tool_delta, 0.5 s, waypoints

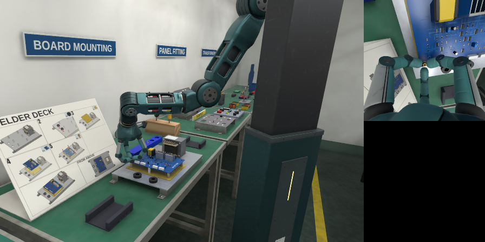R -169 414 877, 10 99 -1, 46 -5 -89, 11, tips 0 -14 136, 12 7 136, -12 7 136. Base. Camera 1270, 2 27 96, 100 -6 0

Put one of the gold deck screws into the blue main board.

R502499492500500500505t500499500i503502500m499501500
